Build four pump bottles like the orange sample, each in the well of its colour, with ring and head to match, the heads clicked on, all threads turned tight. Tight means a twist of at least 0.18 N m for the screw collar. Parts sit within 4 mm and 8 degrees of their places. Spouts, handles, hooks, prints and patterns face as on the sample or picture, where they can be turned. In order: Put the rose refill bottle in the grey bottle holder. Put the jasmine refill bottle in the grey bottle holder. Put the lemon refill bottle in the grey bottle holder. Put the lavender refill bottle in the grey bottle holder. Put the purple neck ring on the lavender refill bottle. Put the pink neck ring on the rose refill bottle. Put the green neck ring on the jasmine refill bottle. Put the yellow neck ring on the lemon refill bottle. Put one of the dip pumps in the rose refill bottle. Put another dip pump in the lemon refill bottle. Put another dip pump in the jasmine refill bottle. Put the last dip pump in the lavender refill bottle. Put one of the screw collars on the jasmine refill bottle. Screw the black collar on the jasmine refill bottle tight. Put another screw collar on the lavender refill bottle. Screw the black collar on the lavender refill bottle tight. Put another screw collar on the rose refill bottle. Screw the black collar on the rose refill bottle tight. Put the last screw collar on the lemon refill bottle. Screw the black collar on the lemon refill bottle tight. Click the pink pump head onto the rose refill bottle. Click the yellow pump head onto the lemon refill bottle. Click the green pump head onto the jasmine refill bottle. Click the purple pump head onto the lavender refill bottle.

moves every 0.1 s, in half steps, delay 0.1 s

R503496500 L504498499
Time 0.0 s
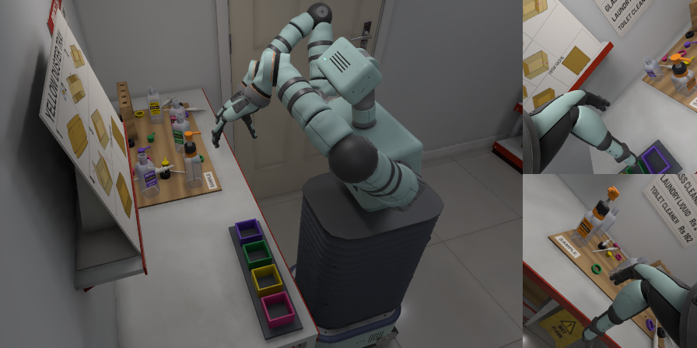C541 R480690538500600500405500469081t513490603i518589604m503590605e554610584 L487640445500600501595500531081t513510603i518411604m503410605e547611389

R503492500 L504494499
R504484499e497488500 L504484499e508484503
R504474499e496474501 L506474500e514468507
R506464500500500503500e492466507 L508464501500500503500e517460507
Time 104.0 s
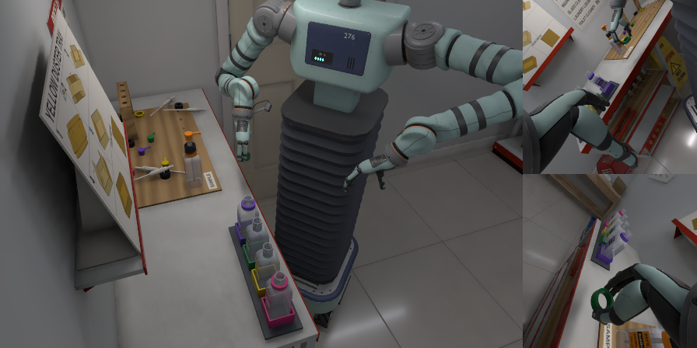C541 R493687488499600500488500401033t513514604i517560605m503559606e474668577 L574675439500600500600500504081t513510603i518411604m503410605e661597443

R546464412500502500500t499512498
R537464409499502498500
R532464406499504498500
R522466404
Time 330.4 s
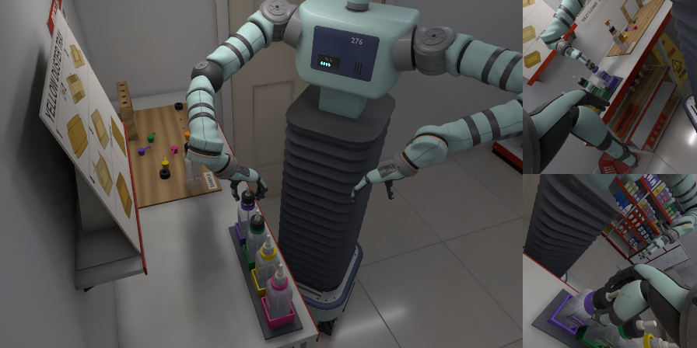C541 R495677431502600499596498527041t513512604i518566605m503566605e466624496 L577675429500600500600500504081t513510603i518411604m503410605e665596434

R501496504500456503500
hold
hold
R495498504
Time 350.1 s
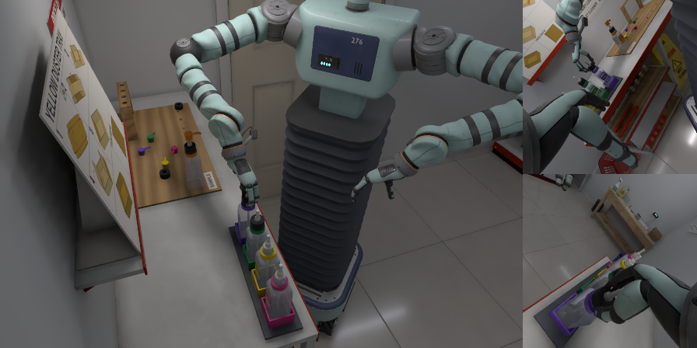C541 R495678431500600500538500408030t512518604i518561605m503561605e450615514 L577675429500600500600500504081t513510603i518411604m503410605e665596434

R498496501498590501500
R498498501498594501500t502507499i500495499
R500498500498598501500t502505499i500496499
R498498501501598502500t502503499m500501500
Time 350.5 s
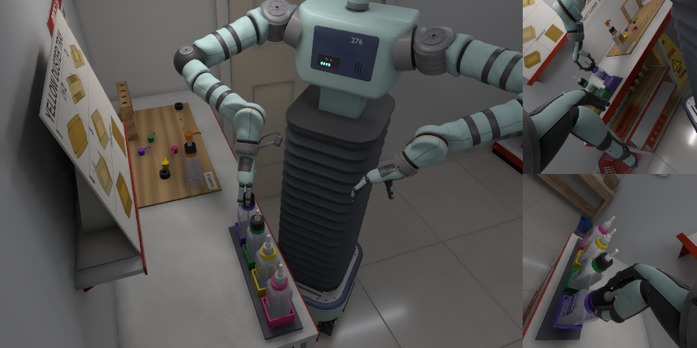C541 R495678431500600500473500404029t512519605i518561606m503560605e453620510 L577675430500600500600500504081t513510603i518411604m503410605e665596434

R498498501501596502500i499497499
R500498503500586503500t502503500
R500498503500570503500t502505500i499496500
R500496503501540502500t502509498i500494499m500498499
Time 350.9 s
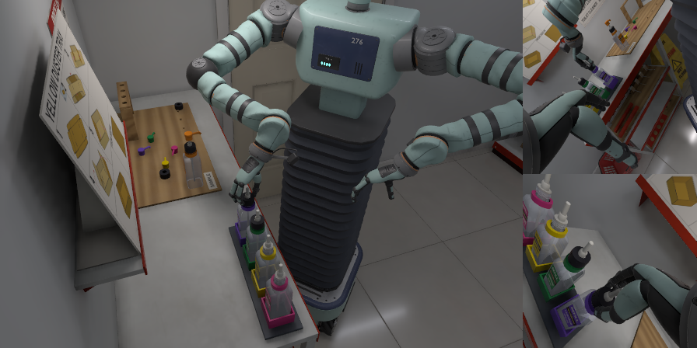C541 R495678431500600500417500445030t512518604i518561605m503561605e463624499 L578675429500600500600500504081t513510603i518411604m503410605e665596434

Rt502512497i500492498m500497499
Rt502509498i500493499
Rt502506499i500494499m500499500
Rt501505499i500495499
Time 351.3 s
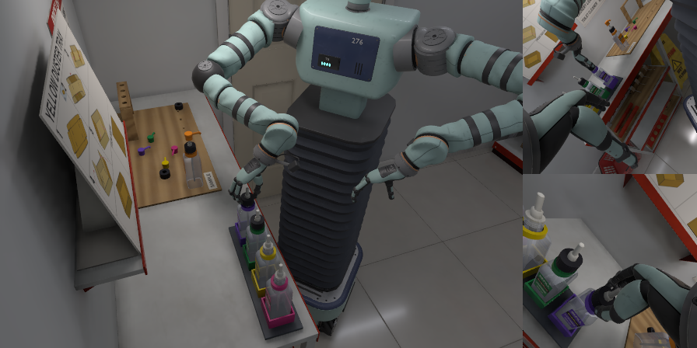C541 R495678431500600500408500460028t512520604i518561605m503560605e467623495 L578675429500600500600500504081t513510603i518411604m503410605e665596434

Rt500502500i500498500
Rt499500500i500501500m500501500
R500498503500496500500t500499500m500502500
R498498504500488500500t500499500i500502500m500503500
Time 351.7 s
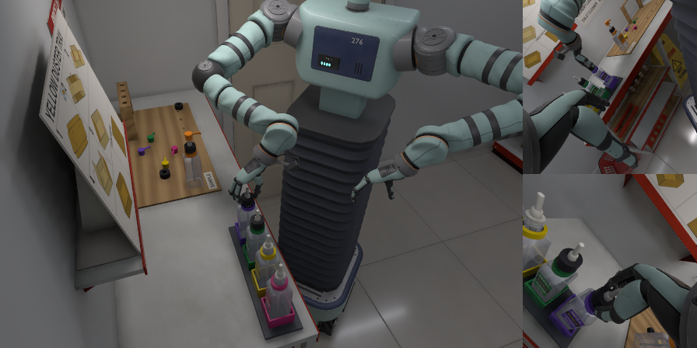C541 R495678431499600500409500460031t512518605i518562606m503561605e467623495 L578675429500600500600500504081t513510603i518411604m503410605e665596434

R498498504500468500500t500498500i500502500m500503500
R500498503500444500500t500496500i500504500m500504500
R497496503500420500500m500502500e454496548
R498496504499404498500
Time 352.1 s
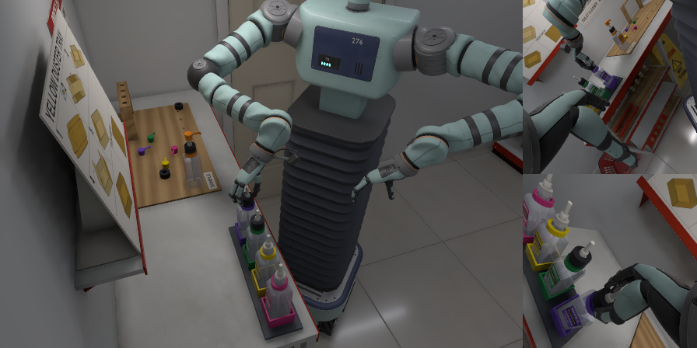C541 R495678431499600501426500432037t512516605i518565606m503564605e463624500 L578675429500600500600500503081t513510603i518411604m503410605e665596434

R500498503500396497500
R500498503500396497500t501499500m500501500
R500496503499400498500t501499500e470468532
R501496502499406498500i499500500
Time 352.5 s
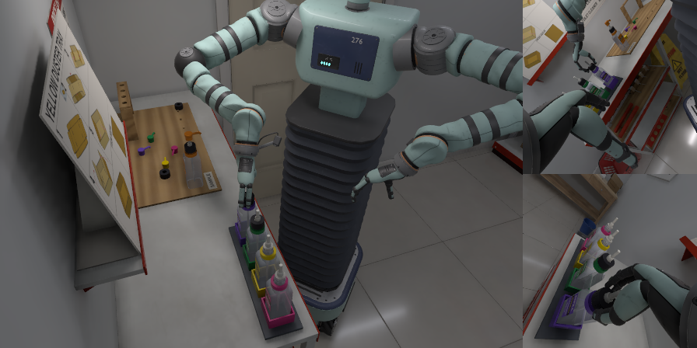C541 R495678431499600501495501400040t512514605i518566606m503565605e452621512 L577675430500600500600500504081t513510603i518411604m503410605e665596434

R500496500500414497500t500499500
R500494500500418497500
R498496501499416498500
R498496501499410498500
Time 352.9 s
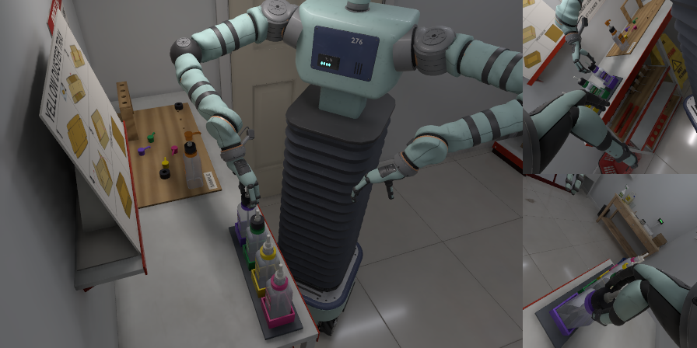C541 R495678431499600500558501419041t513513605i517566606m503566605e450614513 L577675429500600500600500504081t513510603i518411604m503410605e665596434

R500496503500404500500
R503496503500400500500
R504498502499408498500
R503496503500424500500
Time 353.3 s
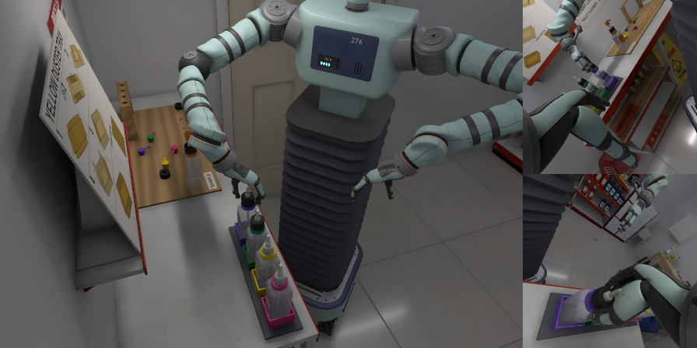C541 R495678431500600499598500478041t513513605i517566606m503566605e456621505 L577675429500600500600500504081t513510603i518411604m503410605e665596434

R501496504501456502500
hold
R501498504500498500500
hold
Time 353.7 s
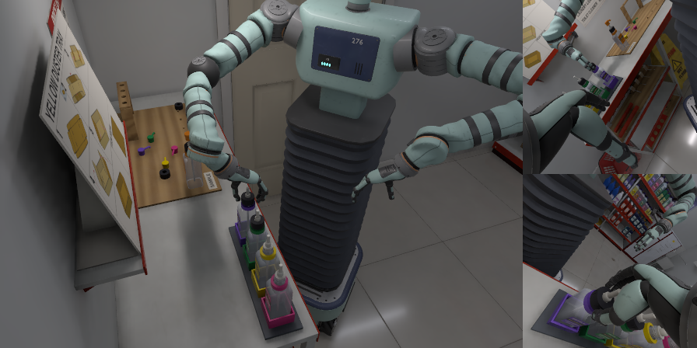C541 R495678431501600500600499506041t513513605i517566606m503566605e463621498 L578675429500600500600500503081t513510603i518411604m503410605e665596434

hold
R498496504t500503500i500497500m500498501
R498496504t500505500i500495500m500496501
R498498504500502500500t500505500i500494500m500495500
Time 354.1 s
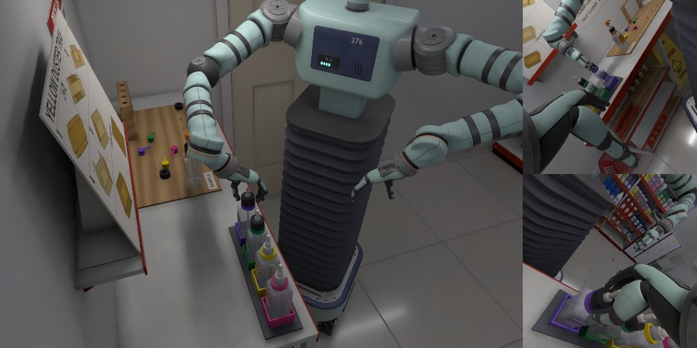C541 R495678431501600500600499506039t513514605i517565606m503565605e463622498 L577675429500600500600500504081t513510603i518411604m503410605e665596434

R498498504500504500500t500501500i500498500m500499500
R498496504500506500500t501511498i500492499m500496499
R498496504500510500500t502521494i500486496m501493498
R500496503500532500500t502527491i500482494m501491497
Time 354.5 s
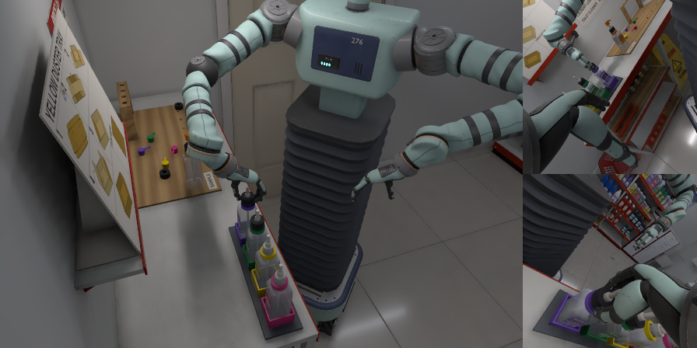C541 R495678431501600500600499502030t513518604i518561606m503561605e462622499 L577675429500600500600500504081t513510603i518411604m503410605e665596434

R500498503498558501500t502521493i499484495m500494498
R498498504498582501500t502518495i499486496
R497498503500598500500t503515497i499489498m500495499e454472551
R497498503500598500500t504512497i500491498m500497499
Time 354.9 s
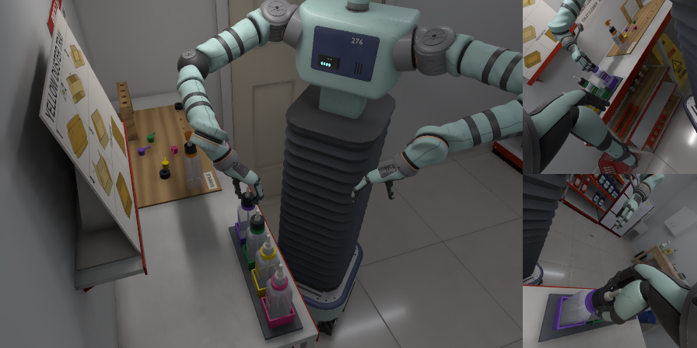C541 R495678431499600500589501453027t511520604i518560605m503559605e455621507 L577675429500600500600500504081t513510603i518411604m503410605e665596434

R500496503497592500500t504509499i500493499m500498500
R501498502499584498500t503507499i499494499m500499500
R501498502499578498500t502505499i499495499e497498505
R500498503500580500500t501504499i499496499m501500500
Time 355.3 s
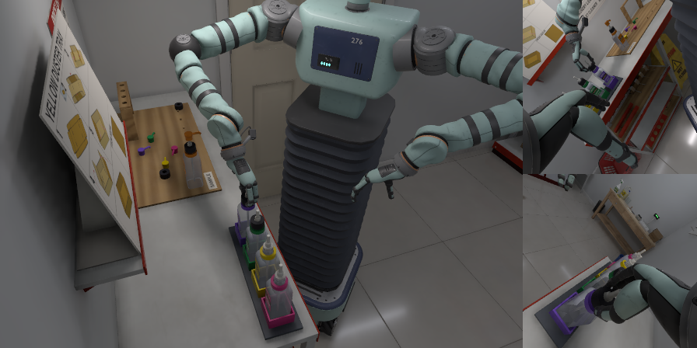C541 R495678431499600500540501408029t513519604i518561605m503559605e450612513 L577675430500600500600500504081t513510603i518411604m503410605e665596434

R500498503500588500500t501503500i500497500
R498498501498598501500t502504499i500496499
R498498501498604501500t502508499i499493499m500498500
R498498501498606501500t502509499
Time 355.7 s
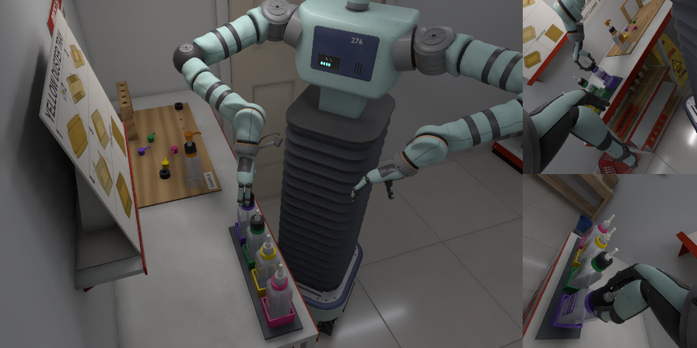C541 R495678432500600501471500404030t513518604i518561605m504560605e452617510 L577675430500600500600500504081t513510603i518411604m503410605e665596434

R498498501498604501500t502510498e554514440
R500498503501594502500
R500498503501578502500t502507499i500495499
R500496503501546502500t502505499i500496499m500500499
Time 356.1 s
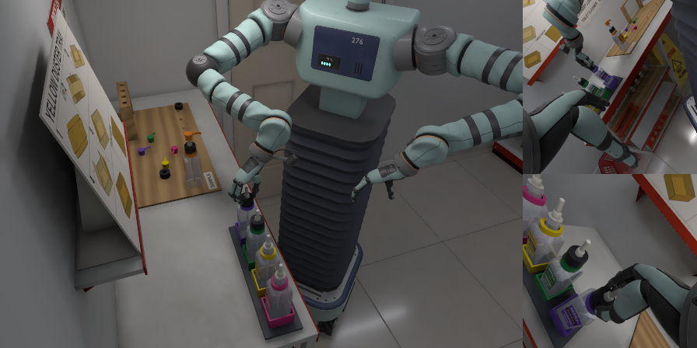C541 R494678431500600500414500449029t513519604i517561605m504559605e462620499 L578675429500600500600500504081t513510603i518411604m503410605e665596434

Rt501504499i500497499
Rt501503500
Rt501505499i500495499
Rt502509499i500493499m500498500
